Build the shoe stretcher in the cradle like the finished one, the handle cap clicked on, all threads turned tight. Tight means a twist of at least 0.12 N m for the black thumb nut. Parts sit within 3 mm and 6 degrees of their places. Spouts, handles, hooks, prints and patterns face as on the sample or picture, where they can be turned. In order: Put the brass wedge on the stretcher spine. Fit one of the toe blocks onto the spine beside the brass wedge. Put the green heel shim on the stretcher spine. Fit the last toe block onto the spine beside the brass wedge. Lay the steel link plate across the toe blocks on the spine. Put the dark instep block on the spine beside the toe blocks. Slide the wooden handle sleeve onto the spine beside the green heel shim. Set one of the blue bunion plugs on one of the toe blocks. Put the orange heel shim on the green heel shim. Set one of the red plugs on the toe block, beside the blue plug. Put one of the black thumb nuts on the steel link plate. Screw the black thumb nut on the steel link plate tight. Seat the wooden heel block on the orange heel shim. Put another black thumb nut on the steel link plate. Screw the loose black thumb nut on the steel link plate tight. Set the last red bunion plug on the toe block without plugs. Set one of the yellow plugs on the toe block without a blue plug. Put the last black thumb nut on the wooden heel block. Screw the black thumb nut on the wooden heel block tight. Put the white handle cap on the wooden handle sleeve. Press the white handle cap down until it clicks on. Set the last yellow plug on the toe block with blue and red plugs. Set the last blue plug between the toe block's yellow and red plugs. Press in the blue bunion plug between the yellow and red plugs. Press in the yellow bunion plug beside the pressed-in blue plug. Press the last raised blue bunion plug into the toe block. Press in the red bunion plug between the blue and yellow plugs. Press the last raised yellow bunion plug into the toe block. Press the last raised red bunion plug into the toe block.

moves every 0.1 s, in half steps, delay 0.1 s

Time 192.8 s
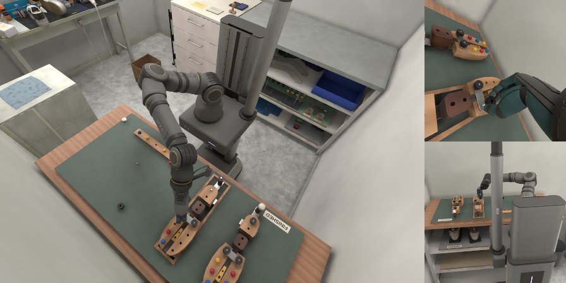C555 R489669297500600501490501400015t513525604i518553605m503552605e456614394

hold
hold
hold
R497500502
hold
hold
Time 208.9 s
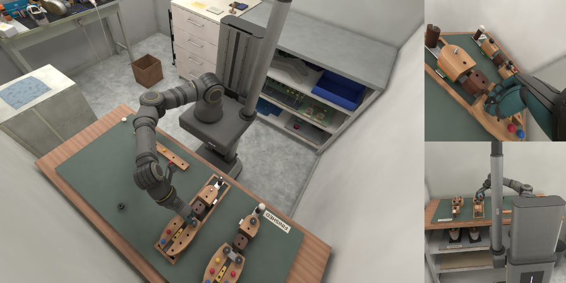C555 R489674297500600501579500439015t513525604i518551605m503553604e453637386

R497498499498604501500t500515496i499490497
R497498499500612500500t500516495i499488496m501494498e507404533
R497498499499614498500t501517494m500493497
R497498499499614498500e546402494
R497498499500616500500
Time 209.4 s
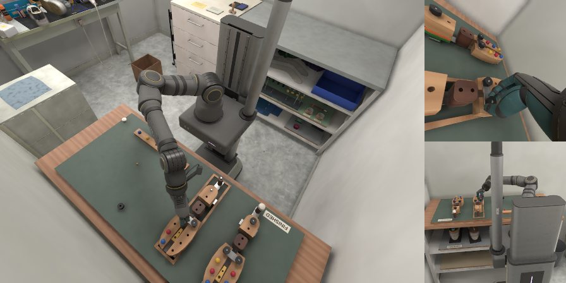C555 R489674297500600501510501401014t513526604i519551605m503553605e452621395

R496498501500616500500e563444457
R496498501498616501500
R496498501498616501500
R497498502498606501500e563500435
R495498503500588500500t501514496i498490496m501495498
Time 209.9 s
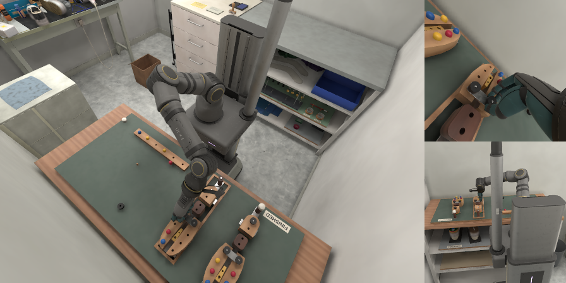C555 R489674297500600500423500436014t512525604i519551605m503552605e469608382

R496498505500570500500t503516495i498489496m501494498
R496498505500560500500t504517494i498488495
R496498505500558500500
R497498507502558499500i498489496e534524464
R497498507502548499500
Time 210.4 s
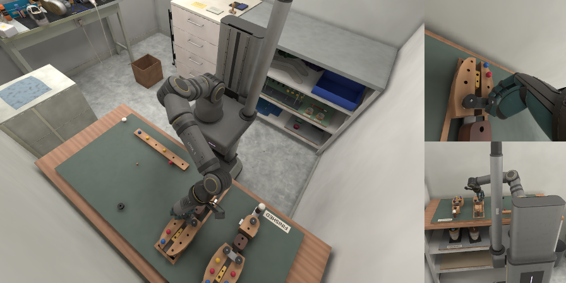C555 R488674296500600499403500476014t511525604i519550605m504553605e476611375

hold
Rt506518494m500493497
hold
R500498507500502500500
Rt507517494
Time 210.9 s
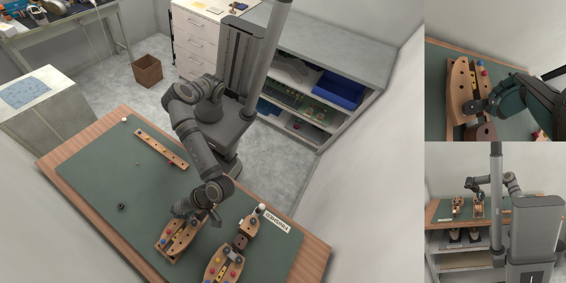C555 R488674296500600500400500492014t510525604i518551605m504553605e480613371

hold
R497498507502500499500
hold
Rt508517495
hold
hold
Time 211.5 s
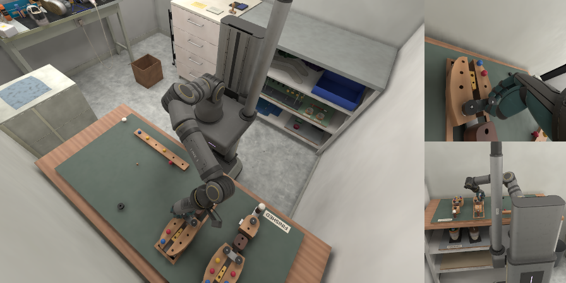C555 R488674296499600500400499492014t511525604i518551605m504553605e480613371

hold
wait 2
Rt504508498i499495498m500497499
Rt500500499i500499500m500499500
Rt500499500i500501500m500501500
Rt500499500i500501500m500502500
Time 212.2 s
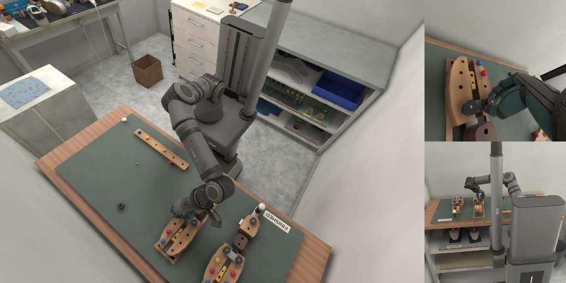C555 R488674297499600500400499493016t512524604i518552605m504552605e480613371

Rt500499500i500502500m500503500
Rt500498500i500502500m500504500
Rt500495500i499507499m500506500
Rt501497500
Ri499505500
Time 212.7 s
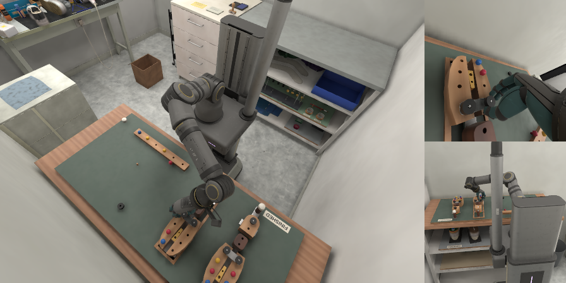C555 R488674297500600500400500493027t512519604i518558605m504559605e480613371

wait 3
R500494500
R498488501
R497480507500502500500
R494472516500504500500
R487472535500508500500
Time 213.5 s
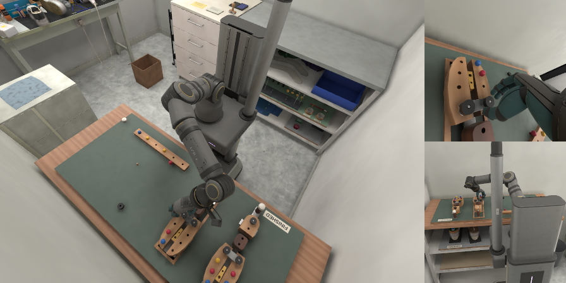C555 R488672297500600500400500493029t512519604i517561605m504560605e480613372

R479482559500516500500e469472537
R469496587500524500500e457468552
R461508612500530500500e452464565
R454516628502534499500e452462577
R451520634502536499500e458462582
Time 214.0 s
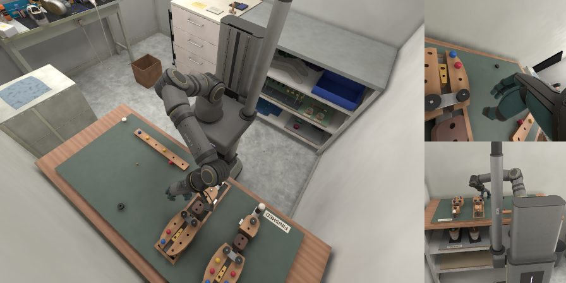C555 R483670312500600499400500506029t512519604i517561605m504560605e473606381

R451522634502536499500e465464585
R453524633502536499500e473466587
R457524621502534499500e480472580
R464520602502528499500e487478568
R474516574502520499500e491486549
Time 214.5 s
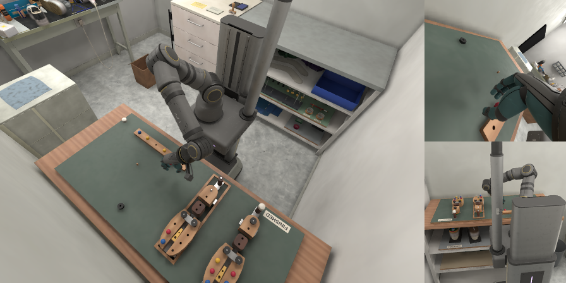C555 R473675341500600499406500533029t512519604i517561605m504560605e465598400

R485510546502512499500e495492529
R493506522e499498513
R495502508e499500503
Re500502500
hold
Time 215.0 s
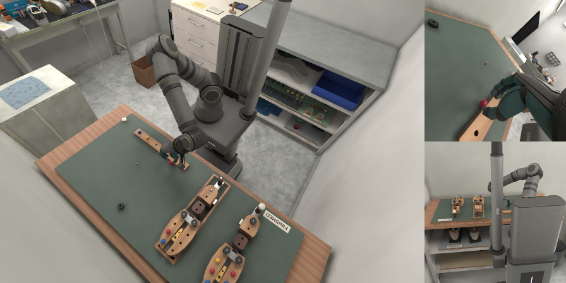C555 R469677352501600500409501542029t512519604i517561605m504560605e464596407

hold
hold
R499506498504496499500t500504500i500495500m500496500
R498514497511490498500t501506499i500496499m500499499
R497518495512486497500t500502500i500498500m500499500
R498518494512484497500t500503500i500498500m500499500
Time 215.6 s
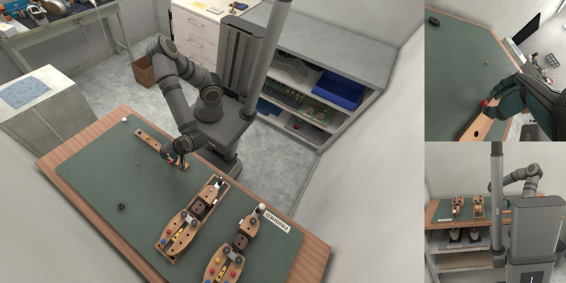C555 R469678352501600503408500540024t513521604i517557605m504558605e464597406

R499514496509486496500t501508498i500494499m500497500
R499512498509490496500t500499500i501500500m500499500
R497508499505492497500t500506499i500496499m500498500
R499506498503494498500t499496501i500502500
Rt500503500i500497500
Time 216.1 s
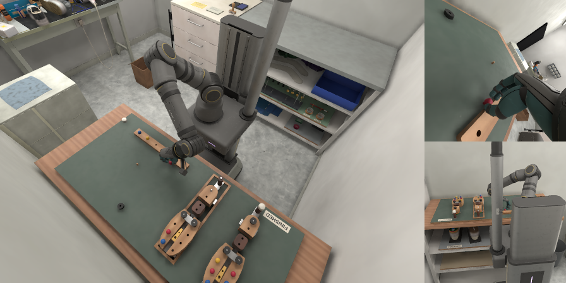C555 R469681351503599511405500530016t513526604i518554605m504556605e463599403

Rt500496501i500502501
hold
hold
R497500499t500502500i500497500m500498500
Rt500505500i500495500m500496500
Ri500494500
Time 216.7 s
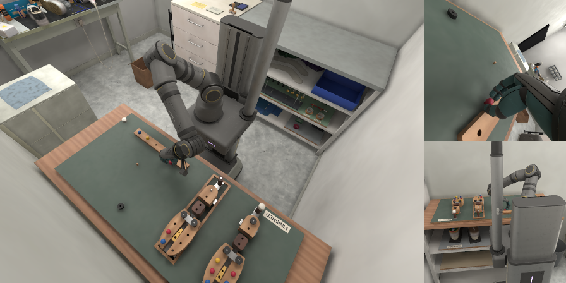C555 R469682351503599512404500529018t513524604i518555605m504555605e463599403

R498500501t500504500i500494500m500496500
Rt499500500m500496500
Rt500499500i500500499m500496500
Rm500496500
Rt500502499i500497499m500501500
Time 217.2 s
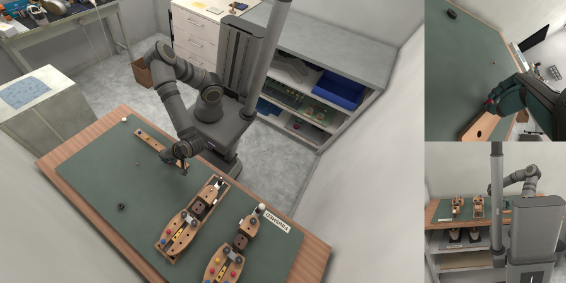C555 R469682351503599512404500529010t513526605i518549606m504549605e463599403

R500496500t500508498i500494499m500500499
R501490497t500511497i499492498m500499499
R505474485500494500500m500497499
R510456467500486500500e507496493
R520438439500474500500t502508498e513496480
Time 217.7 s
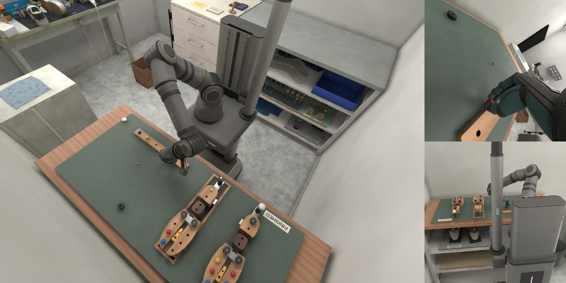C555 R469680350503599512404500529007t512528604i517548605m504549605e463598403

R530430414503466501500e518500462
R538434389501456502500t502509498i500493498e526508445
R545446375500450500500t501510497e529516431
R546464370500446500500t501511496i500492497e530526425
R547480367500446500500t501512496i499491497m500497498e532534422
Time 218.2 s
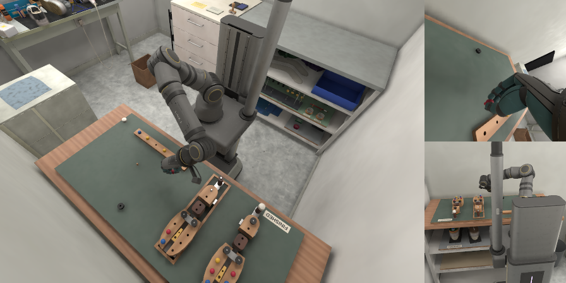C555 R476666330499599513400499501007t513528604i518547605m504548605e468599394

R547494367500446500500m500496498e536540424
R547500367498446501500e540544426
R546504370498446501500e545546430
R544510373498446501500e547548436
R536524391498454501500e542550444
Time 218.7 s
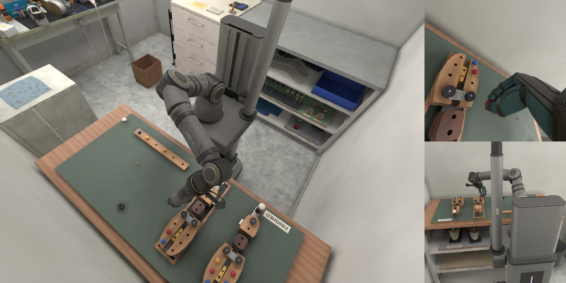C555 R487664300494599513408499460006t512529604i517547606m503548605e477608377

R529536412498462501500
R518536443498476501500
R510526467497486499500
R504514488497494499500
hold
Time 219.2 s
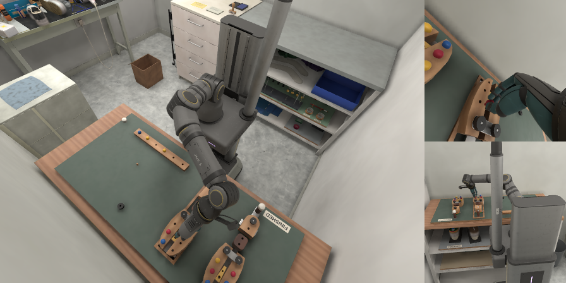C555 R493670282490599511422499438006t512529604i517547606m503548605e484617367

hold
hold
Ri500490496
hold
R497500499496500498500
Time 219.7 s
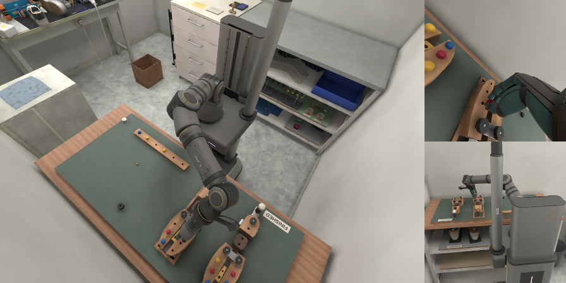C555 R493671281490599510422499437006t512529604i517547606m503548605e484618367

R496502498494500494500
R494504499493500493500
R494506499493500493500
R497508499
R497508499
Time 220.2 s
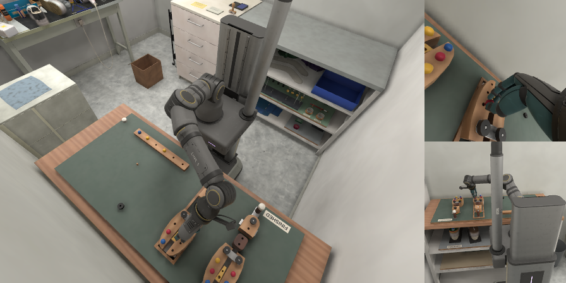C555 R493672281494600506422499437006t512529604i518546605m503548605e482617368

R498508501499500498500
R498508501
R498508501
R498508501
R498506501
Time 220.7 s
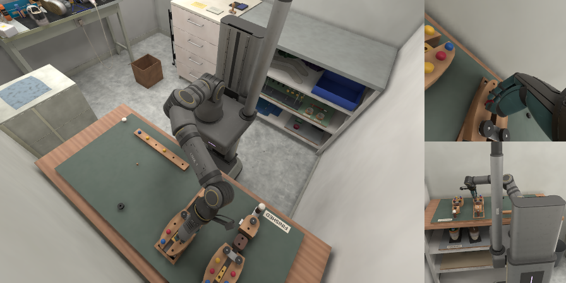C555 R493674281495600505422499437006t512529604i518546605m503548605e481618368

Rt502506498i499495498m500499500
hold
hold
Rt501504499i500497499
Rt500501500i501500500m500500499
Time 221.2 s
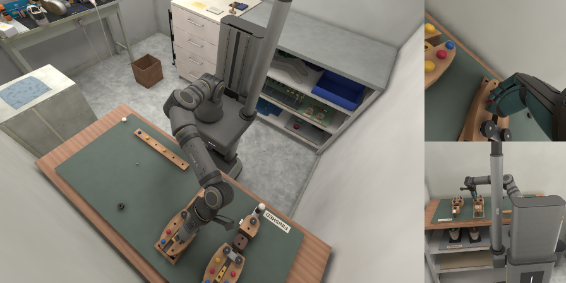C555 R493674281495600505422499437007t512528604i518546605m503548605e481618368

Rt500499500i500501500m500501500
Rt500499500i500502500m500502500
Rt500498500i500502500m500503500
Rt500498500i500503500m500504500
Rt500491500i500511500m500509500
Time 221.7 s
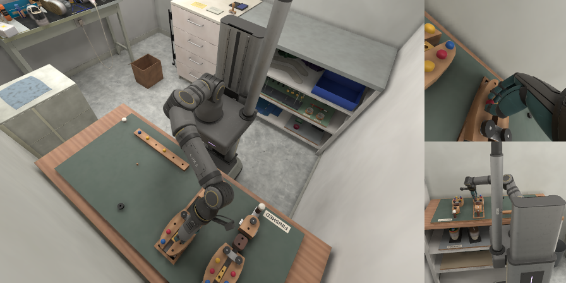C555 R493674281495600505422499437012t512525604i518548605m503551605e481618368

Rt501488500i500515500m500512501
Rt501491500
Rt501496500
Rt500499500i499502500
hold
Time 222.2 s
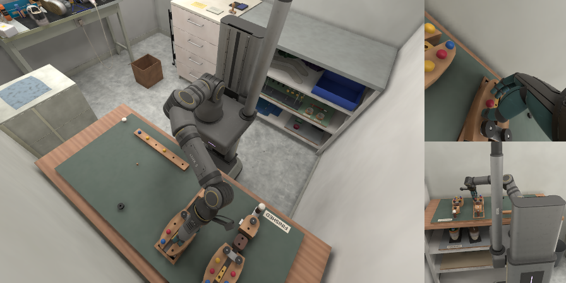C555 R493675281495600505422499437036t513515605i518564605m503563606e481618368

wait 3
R498498501
R498492501
R498486501
R496474505500498500500
R493462514500496500500
R480460535500490500500e464470536
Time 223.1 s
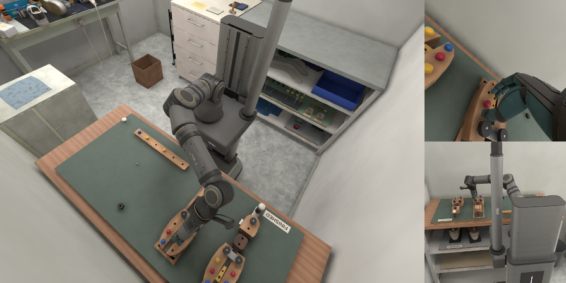C555 R493672281495600505423499437036t513515605i517563605m503563606e481617369

R467470562499482498500
R451484589499474498500
R441494610499468498500e412448622
R435498624499464498500e415456641
R432500630501462497500e425470656
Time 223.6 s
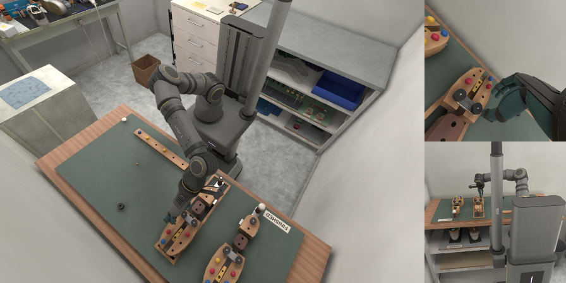C555 R482667301495600502437499422036t513515605i517563605m503563606e464605391

R430500631501460497500e436484666
R430500631501460497500e448504673
R430500631501462497500e459526675
R430502631501462497500e473548678
R429508630501462497500e488568675
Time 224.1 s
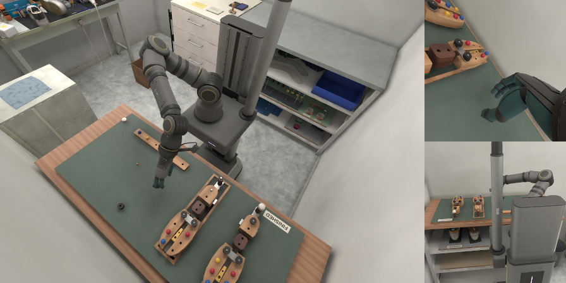C555 R468667328496600501461499408036t513515605i517563605m503563606e454605421

R429514630499460496500e507584668
R430518627499460496500e522598655
R430520627501462497500e537608641
R430522627501462497500
R430526627502462496500
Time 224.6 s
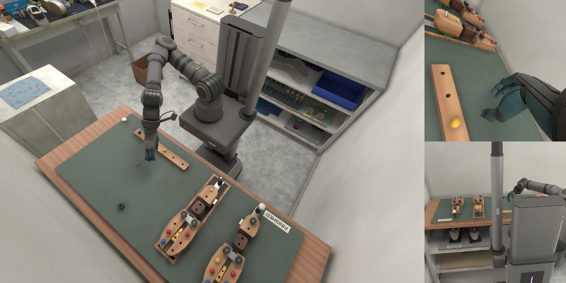C555 R453671357498600499490499401036t513515605i517563605m503563606e455624459

R437524615502464496500
R446522597501470497500
R460518571502478499500e527550527
R475512545502486499500e514532515
R487506520
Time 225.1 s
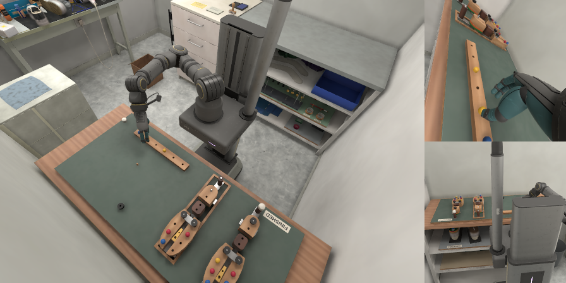C555 R441675379499600499513499401036t513515605i517563605m503563606e467641475

hold
R498500501
hold
hold
R499500498
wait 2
R499500496
hold
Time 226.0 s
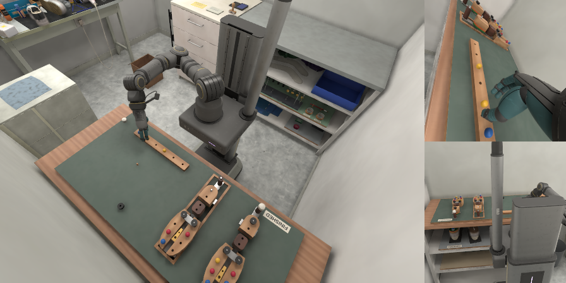C555 R440676381500600500515500401036t513515605i517563605m503563606e467643475

hold
hold
R499512498500498500500t500504500i500497500m500497500
R499522498t500506500i500495500m500494500
R499528498i500495500
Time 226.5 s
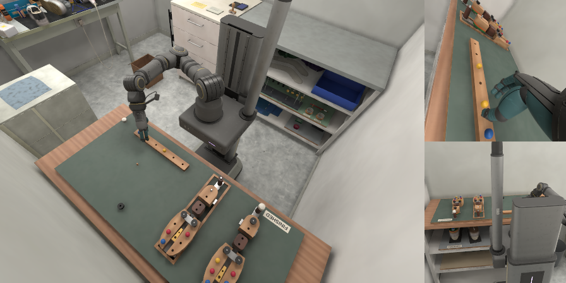C555 R440677381500600500516500401033t513516605i517562605m503562606e467643475

R501524497502498499500t500505500i500495500m500494500
R501518497t500505500i500495500m500494500
R499512498i500494500m500494500
Rt500504500i500494500m500494500
Rt500504500i500494500m500494500
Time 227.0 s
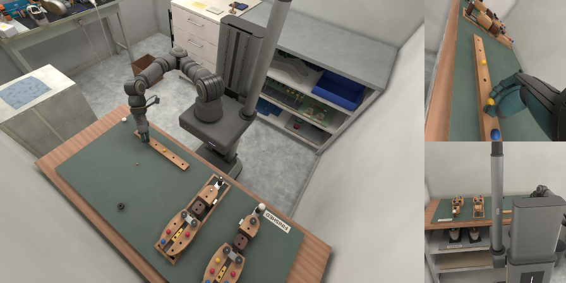C555 R440681380500600500517500401017t513523605i517554606m503552606e467645475

Rt500505500i500494500m500494500
Rt500505500i500493500m500494500
Rt500500499i500492499
Rt500504499i500496499m500498499
R500504500t500510497i500495497m500498498
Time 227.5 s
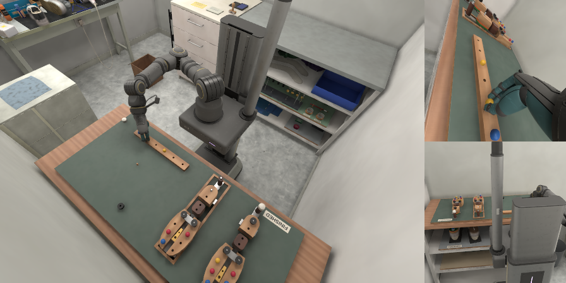C555 R440681380500600500517500401009t513525605i518548606m503546606e467645475

Rt501515496i500493497m501497498
R500498500i499492497m501496498
R500492500t501514496i499491497
R501474497t501513496m500495498
R502454492
